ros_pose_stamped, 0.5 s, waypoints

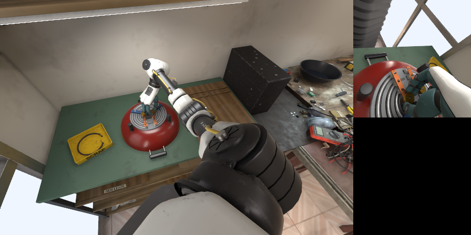R 471 -388 142, -1 0 -100, 0 100 0, 20, tips 15 28 124, 24 63 125, 6 64 125, -10 40 66, -22 39 60. Base. Head -51 51. Camera 40 -65 732, 40 -49 -78, -78 -63 0
pose: {position: {x: 0.4705, y: -0.3883, z: 0.1420}, orientation: {x: 0.001, y: -1.000, z: -0.001, w: 0.003}}
gripper: {position: 0.0199}
thumb: {thumb_x: 0.0151, thumb_y: 0.0283, thumb_z: 0.1244}
index: {index_x: 0.0241, index_y: 0.0627, index_z: 0.1254}
middle: {middle_x: 0.0064, middle_y: 0.0636, middle_z: 0.1252}
ring: {ring_x: -0.0100, ring_y: 0.0399, ring_z: 0.0662}
little: {little_x: -0.0217, little_y: 0.0393, little_z: 0.0599}
base: {forward: 0.0000, left: 0.0000, turn_left: 0.000}
head: {pan: -0.890, tilt: 0.888}

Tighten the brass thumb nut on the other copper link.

pose: {position: {x: 0.4705, y: -0.3878, z: 0.1416}, orientation: {x: -0.204, y: -0.979, z: 0.001, w: 0.004}}
gripper: {position: 0.0024}
thumb: {thumb_x: 0.0159, thumb_y: 0.0414, thumb_z: 0.1208}
index: {index_x: 0.0231, index_y: 0.0575, index_z: 0.1235}
middle: {middle_x: 0.0064, middle_y: 0.0588, middle_z: 0.1232}
ring: {ring_x: -0.0100, ring_y: 0.0399, ring_z: 0.0632}
little: {little_x: -0.0207, little_y: 0.0393, little_z: 0.0569}
base: {forward: 0.0000, left: 0.0002, turn_left: 0.000}
